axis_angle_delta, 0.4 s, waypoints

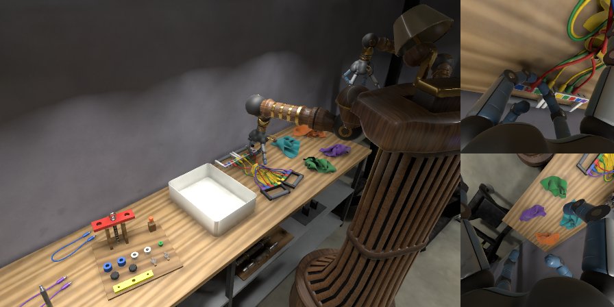R 567 -153 525, 0 0 -100, 88 47 0, 163, tips 0 -148 155, 80 0 179, 0 35 132, -80 0 179. L 722 392 49, -1 18 -98, -99 -13 -2, 163, tips 0 148 155, 15 0 177, 0 -34 132, -14 0 177. Base. Camera -901 1089 1170, 80 -26 -54, -28 -96 5

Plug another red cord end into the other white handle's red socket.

right position: 0.0 0.0 0.0; rotation: -0.91 0.37 -0.20 0.1; gripper: 16.3; thumb: 0.0 0.0 0.0; index: 0.0 0.0 0.0; middle: 0.0 0.0 0.0; ring: 0.0 0.0 0.0
left position: -1.3 -0.7 -0.3; rotation: -0.11 0.01 0.99 15.8; index: -1.5 0.0 -0.9; middle: 0.0 0.1 0.0; ring: 1.5 0.0 -0.9
base: 0.0 0.0 0.0
